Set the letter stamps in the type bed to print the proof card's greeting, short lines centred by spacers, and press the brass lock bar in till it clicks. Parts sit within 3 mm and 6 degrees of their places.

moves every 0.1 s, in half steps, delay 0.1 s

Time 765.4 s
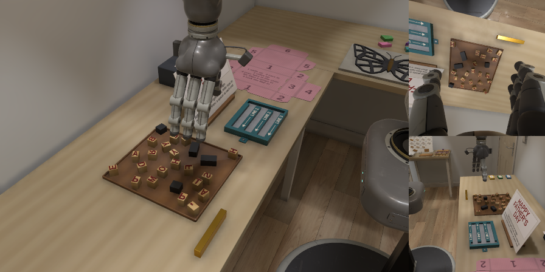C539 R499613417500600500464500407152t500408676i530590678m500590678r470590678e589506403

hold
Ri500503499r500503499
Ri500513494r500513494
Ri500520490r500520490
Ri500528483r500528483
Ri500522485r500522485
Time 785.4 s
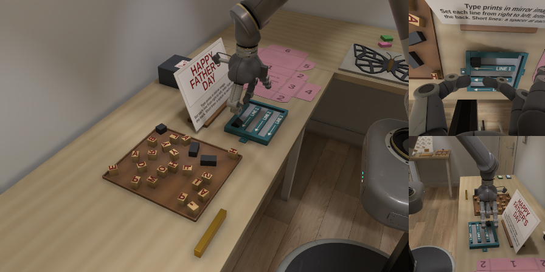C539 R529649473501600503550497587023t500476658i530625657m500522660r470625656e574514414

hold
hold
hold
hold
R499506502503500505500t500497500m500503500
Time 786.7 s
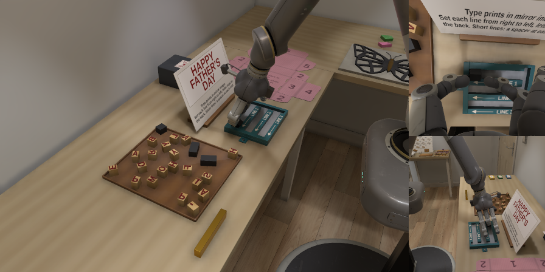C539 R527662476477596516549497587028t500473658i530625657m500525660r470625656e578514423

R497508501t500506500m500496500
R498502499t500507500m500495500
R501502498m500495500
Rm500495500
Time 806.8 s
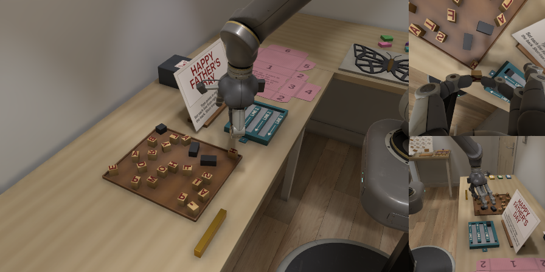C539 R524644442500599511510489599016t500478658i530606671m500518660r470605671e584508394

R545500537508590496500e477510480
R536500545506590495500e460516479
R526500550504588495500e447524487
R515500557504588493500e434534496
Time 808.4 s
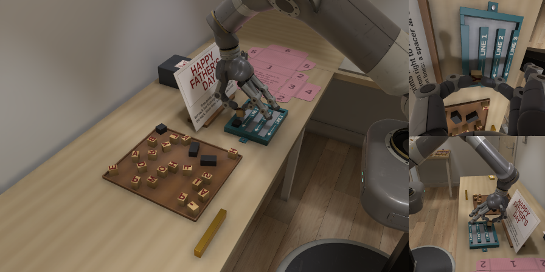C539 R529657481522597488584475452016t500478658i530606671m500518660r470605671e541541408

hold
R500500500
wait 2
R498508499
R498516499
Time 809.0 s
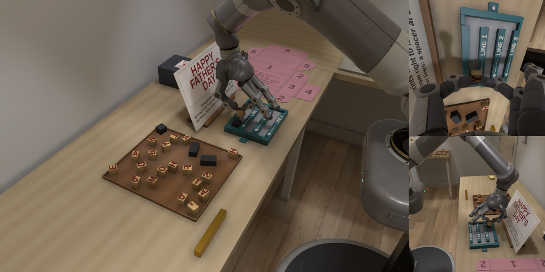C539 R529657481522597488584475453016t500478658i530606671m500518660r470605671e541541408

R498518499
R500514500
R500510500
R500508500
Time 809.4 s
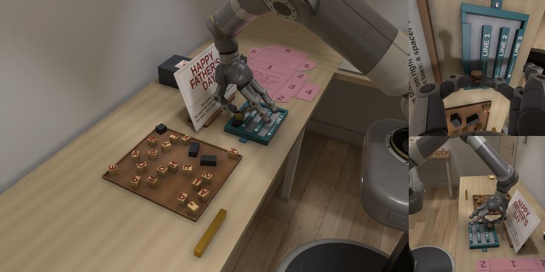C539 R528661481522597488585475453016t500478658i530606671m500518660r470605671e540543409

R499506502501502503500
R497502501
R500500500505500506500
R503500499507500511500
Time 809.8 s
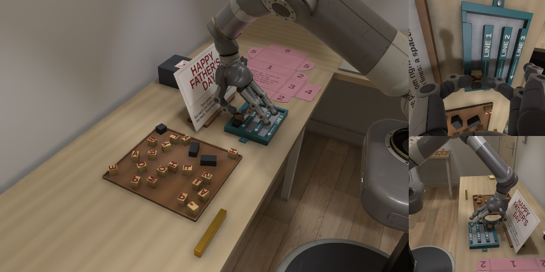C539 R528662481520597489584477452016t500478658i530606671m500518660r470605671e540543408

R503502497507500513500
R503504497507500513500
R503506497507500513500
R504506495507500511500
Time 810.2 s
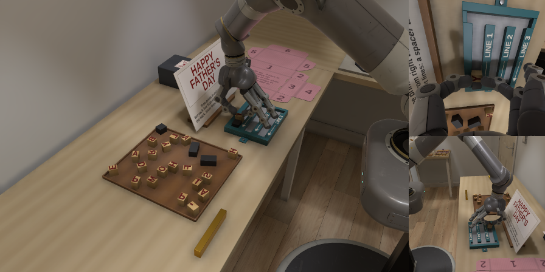C539 R529663481511599494586487451016t500479658i530606671m500518660r470605671e543538406

R502506494505500510500
R500506494506500508500
R501504496
R501502498
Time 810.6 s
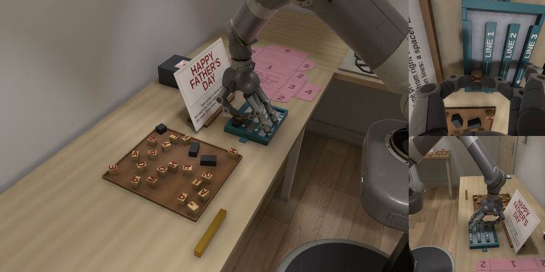C539 R529664480504600498587495450016t500479658i530606671m500518660r470605671e545536405

hold
hold
hold
Rt500501499m500498499
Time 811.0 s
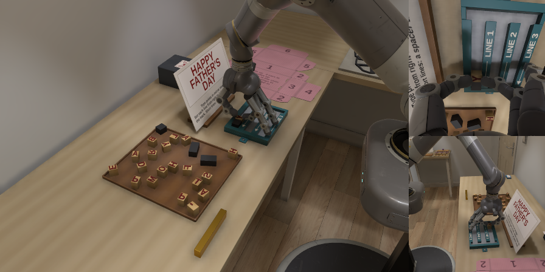C539 R529664480504600498587496450016t500479658i530606671m500518660r470605671e545536405

R500498500t500500501m500499500
Rt500498500m500502500
R500498500t500497500m500503500
R500488500i500504497m500504500r500504497
R499474497i500511492r500512492
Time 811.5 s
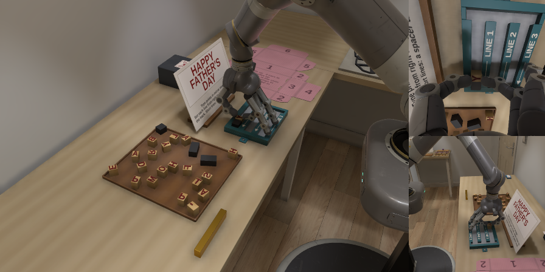C539 R529664480504600498587496450019t500477658i530606671m500519660r470605671e545535404

R496458492500494500500i500514490r500515490
R492448481500488500500i500513490r500513491
R478454451498472499500i500508493r500508493
R465466424500456500500i500505496
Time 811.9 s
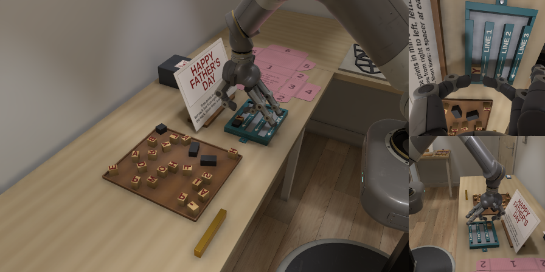C539 R527654476504600498590496457023t500476658i530621660m500522660r470621660e551528399

R452482399500442500500r500504496
R447494384500434500500r500505496
R444500379501430498500
R444500379499430497500
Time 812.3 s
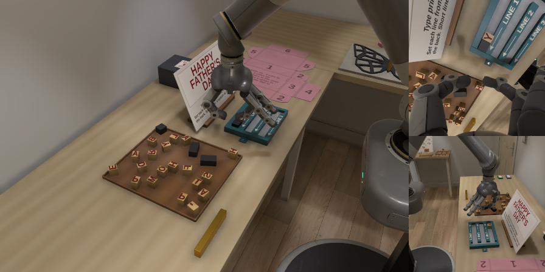C539 R517651453504600501600496502023t500475658i530624657m500522660r470622659e559522387

R444500379498430499500
R445500382500430500500i500500499
R446500380500432500500
R444500379498432499500i500501499
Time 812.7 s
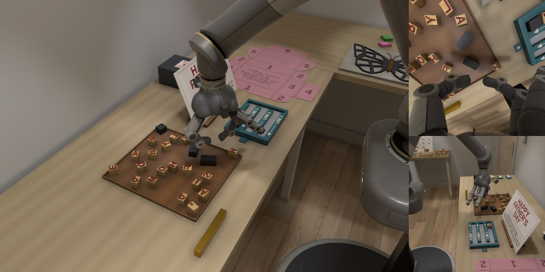C539 R506651430504600503588495548023t500475658i530624658m500522660r470625657e563520380

R447502384498432499500i500503497
R450504392500438500500i500503497
R462504415500452500500i500505496
R473502441497466501500i500503497
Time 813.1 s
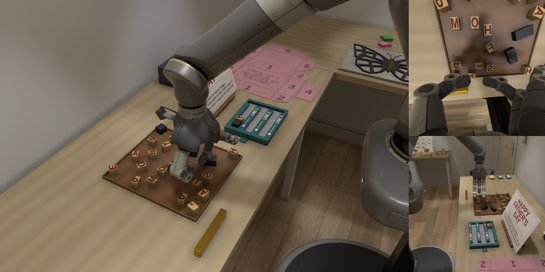C539 R494651404503600505553494585023t500475658i530621661m500522660r470625657e564521373

R486502472497482501500
R496502492i500504496
hold
Ri500505496
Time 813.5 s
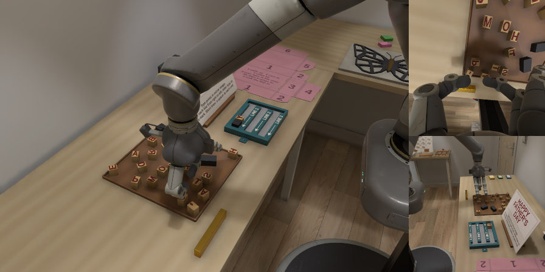C539 R490652396502600505538494592023t500475658i530620661m500522660r470625657e564522371

Ri500505496
hold
Ri500501499
Ri500501499
hold
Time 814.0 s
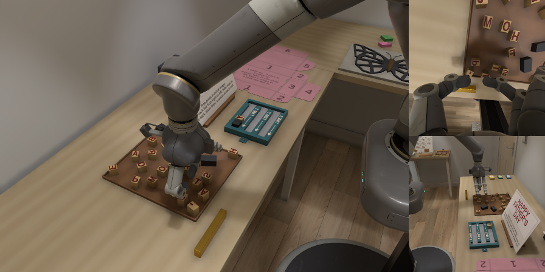C539 R490652396502600505538495592023t500475658i530623658m500522660r470625657e564522371

Ri500502498
R500502500
R496510501
R491522503
R486536506502502501500
R483546507
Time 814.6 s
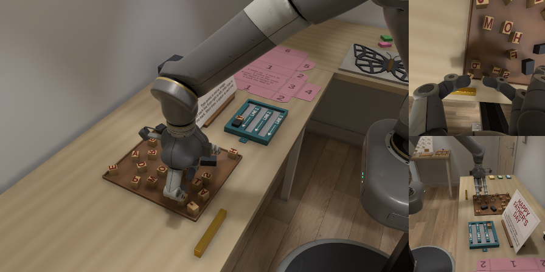C539 R489655397502600505538494592023t500475658i530623659m500522660r470625657e562524371

R490548505
R495542503
R497526503
R496512501t500505500i500502498m500495500
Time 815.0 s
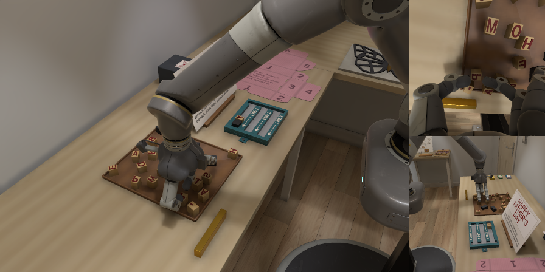C539 R486666398502600506539494592023t500475658i530623659m500522660r470625657e554530370

R498504499
R503500499t500505500m500494500
Rt500499499m500499499
Rt500501499i500501499m500496498r500498502
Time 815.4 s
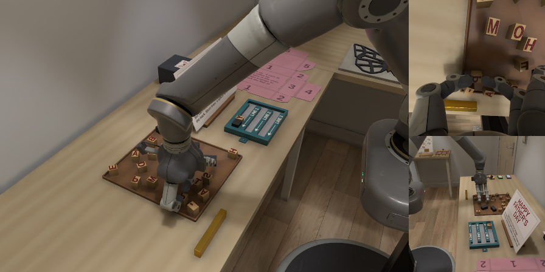C539 R486666397502600506539494592017t500479659i530622660m500518661r470625657e554530370

Rt500501498i500498502m500496497r500494505
Rt500502499i500496504m500496498r500493506
Ri500495504r500493506
Ri500496503r500492506
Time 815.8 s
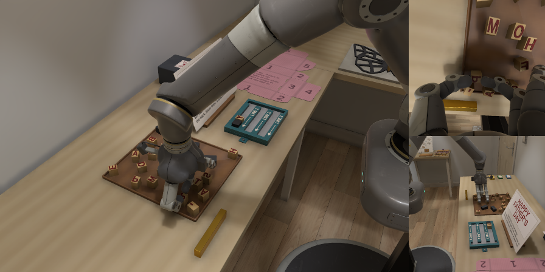C539 R486666397502600506539494592017t500478658i530617663m500518660r470618662e554530370

R500498500i500496503r500495504
R500486500i500496503
R500468500t500503499i500496503r500497502
R501448503500502500500r500499500
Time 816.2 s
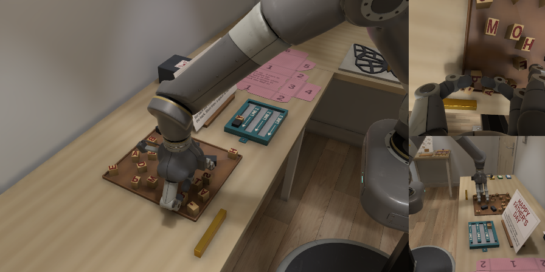C539 R486664397502600506539494592017t500478658i530613666m500518660r470614666e555530370

R504438508500504500500
R512446523501512498500r500498501
R522462543503524497500r500494503
R537480575503542497500
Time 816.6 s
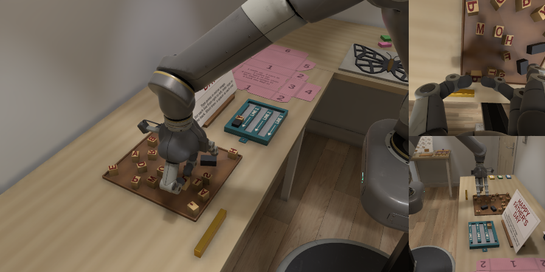C539 R488652401503600506545493589016t500478658i530611668m500518660r470611667e561524372

R550494600504554495500
R557500612504562493500
R558502615506564494500
R558500615506564494500
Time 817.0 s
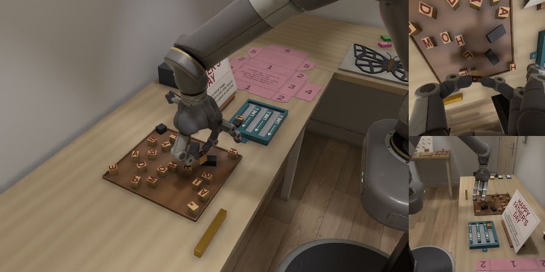C539 R499650423509599507578489562016t500478658i530611668m500518660r470606670e561523375

R559500617504564493500
R559500617502564492500
R559500617502564492500
R559504617501562492500
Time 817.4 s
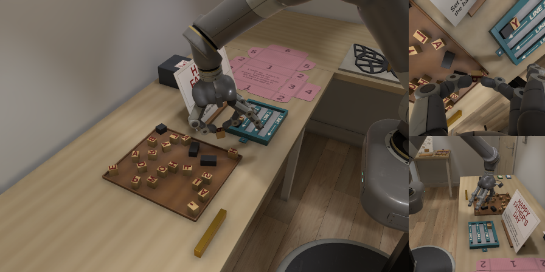C539 R513650449517599503597483517016t500478658i530611668m500518660r470606670e555526383

R557510617501562492500
R556516614501562492500
R554520607500558494500
R544520585499544496500
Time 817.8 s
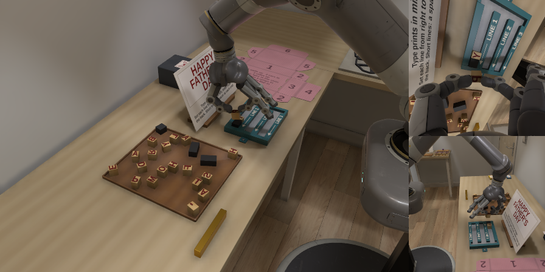C539 R526653474522597493593477470016t500478658i530611668m500518660r470606670e545535398

R530520558499530497500
R514516528501516498500
R506512508
hold
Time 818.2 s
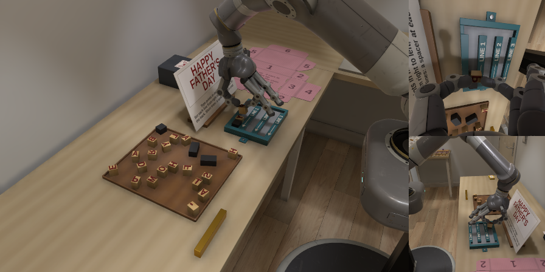C539 R531657485522597488584475452016t500478658i530611668m500518660r470606670e540543410

R500500500
hold
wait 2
R497508501499500502500
R497514503
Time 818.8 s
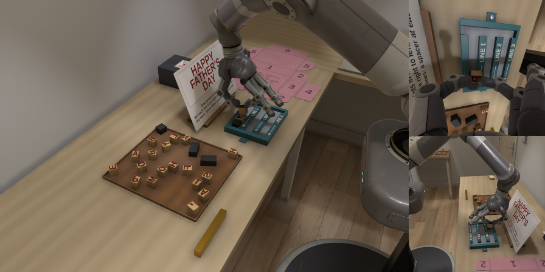C539 R531657485522597488584475452016t500478658i530611668m500518660r470606670e540543410

R497516501
R498514499
R500512500
R500508500
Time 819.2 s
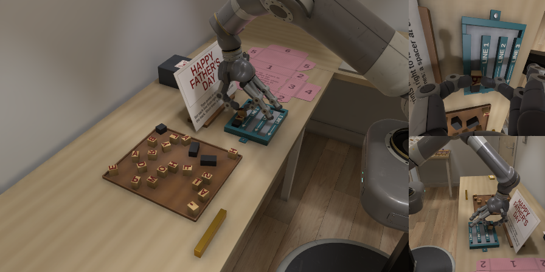C539 R531660485521597488584475452016t500478658i530611668m500518660r470606670e539545411

R499504502499500502500
R497502501501500503500
R500500500505500506500
R503500499507500511500
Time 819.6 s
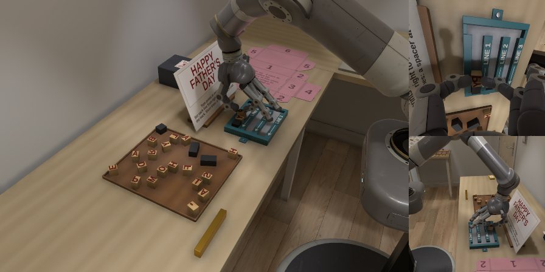C539 R530662485520597488585476452016t500478658i530611668m500518660r470606670e539545411

R505502497507500513500
R505504497507500513500
R503508497507500513500
R502506494507500511500e516478495
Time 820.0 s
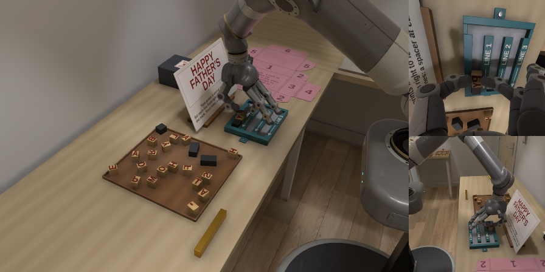C539 R531663485512599493586486451016t500478658i530611668m500518660r470606670e541541409

R502506494505500510500
R502504494504500508500
R501504496503500503500
R499502497
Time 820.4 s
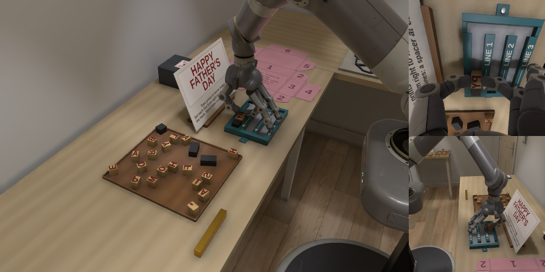C539 R531664484504600497587495451016t500478658i530611668m500518660r470606670e545537408

hold
hold
Rt500502499m500497499r500500501
R500498500t500501500m500499500r500500501
Rt500499500m500501500r500499500
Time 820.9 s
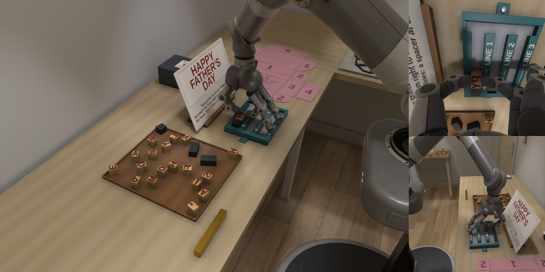C539 R531664484504600498587495451016t500478658i530611668m500518660r470606670e545537408

R500498500t500497500m500502500r500499500
R500488500t500496500m500504500
R498474499t500498500i500505496r500509495
R495458494499496502500i500509493r500513492
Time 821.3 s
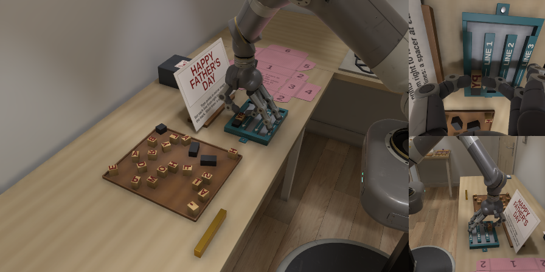C539 R531662484504600498587495451022t500476658i530612668m500521660r470605671e546535407

R488450486500488500500i500510492r500514491
R465454464500474500500i500508493r500511492
R441466441500458500500i500505495r500507494
R423482425501444498500i500503497
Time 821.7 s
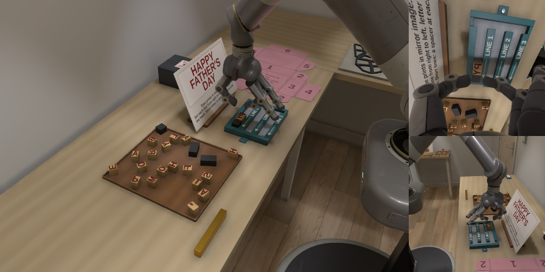C539 R527653480504600498592496460023t500476658i530621660m500522660r470620661e550530402

R412494415501438498500i500502498
R409500410500434500500r500501499
R410500408500434500500
R411500411500434500500
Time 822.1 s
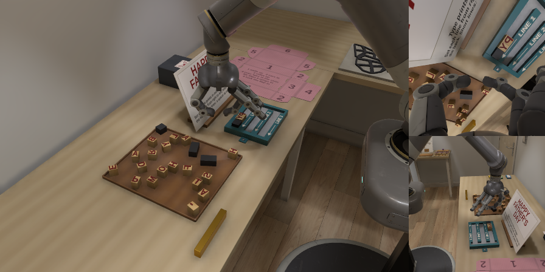C539 R506651459505600501599495512023t500476658i530624657m500522660r470624657e552528391

R409500410498434499500
R409500410498434499500
R411500411499434502500
R411500411499434502500
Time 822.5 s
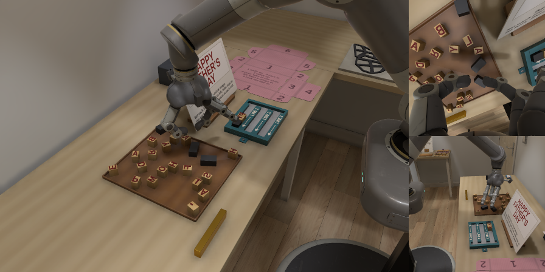C539 R486651439505600503580494560023t500476658i530624657m500522660r470624657e550531386

R411500411499436502500
R412502413499438502500
R419504420500440500500
R436504436500452500500
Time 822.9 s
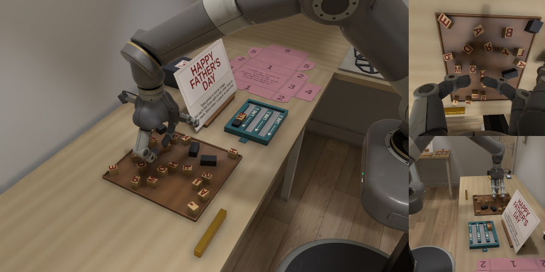C539 R467651420503600505542494591023t500476658i530624657m500522660r470624657e544537382

R457504457499468502500
R479502481499484504500
R494500494
R500500500
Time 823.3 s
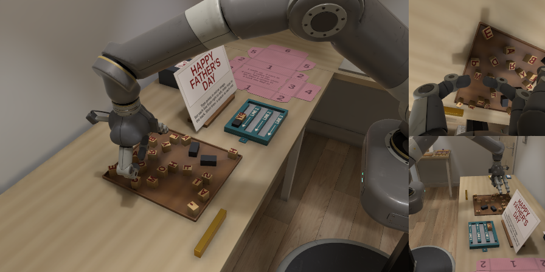C539 R458652412501600506521494597023t500476658i530624657m500522660r470624657e542540381

R500500500500500500500
hold
hold
hold
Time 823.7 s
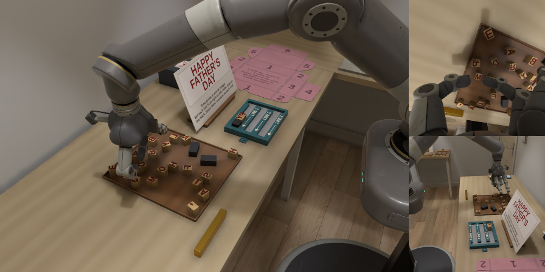C539 R458652411501600506521494598023t500476658i530624657m500522660r470624657e542540381

R497512503
R492524504500502500500
R488538505
R486544504500502500500
